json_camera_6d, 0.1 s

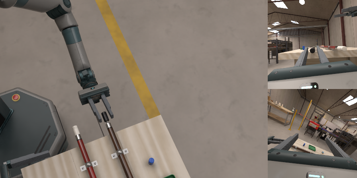R -254 255 1118, 94 -27 23, 35 67 -66, 128. L -116 114 1510, 40 66 -63, -92 31 -26, 40. Camera 1444, 2 -41 -91
{"right": {"position": [-0.254, 0.255, 1.118], "rotation": [-0.026, -0.694, -0.720, 0.350, 0.668, -0.657], "gripper": 0.128}, "left": {"position": [-0.116, 0.114, 1.510], "rotation": [-0.024, -0.682, -0.731, -0.916, 0.309, -0.258], "gripper": 0.040}}

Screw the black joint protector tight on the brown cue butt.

{"right": {"position": [-0.255, 0.254, 1.118], "rotation": [-0.027, -0.695, -0.719, 0.349, 0.667, -0.658], "gripper": 0.128}, "left": {"position": [-0.117, 0.114, 1.510], "rotation": [0.131, -0.578, -0.806, -0.903, 0.265, -0.337], "gripper": 0.040}}
